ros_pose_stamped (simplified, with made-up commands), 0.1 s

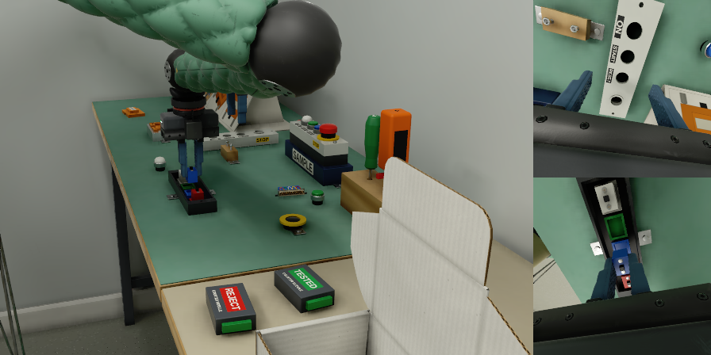R 513 -212 60, -1 0 -100, 93 -37 0, 19. L 813 18 85, 0 1 -100, 35 94 1, 80. Base. Camera -188 -1269 498, 61 71 -34, 76 -65 0
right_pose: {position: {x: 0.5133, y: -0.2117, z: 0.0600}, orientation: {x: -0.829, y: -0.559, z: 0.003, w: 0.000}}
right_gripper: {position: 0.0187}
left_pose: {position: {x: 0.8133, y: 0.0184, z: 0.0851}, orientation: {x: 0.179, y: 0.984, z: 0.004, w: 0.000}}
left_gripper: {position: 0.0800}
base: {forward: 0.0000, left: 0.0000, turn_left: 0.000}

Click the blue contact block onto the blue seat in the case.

right_pose: {position: {x: 0.5136, y: -0.2114, z: 0.0536}, orientation: {x: -0.827, y: -0.563, z: 0.000, w: -0.002}}
right_gripper: {position: 0.0000}
left_pose: {position: {x: 0.8133, y: 0.0185, z: 0.0850}, orientation: {x: 0.179, y: 0.984, z: 0.004, w: 0.001}}
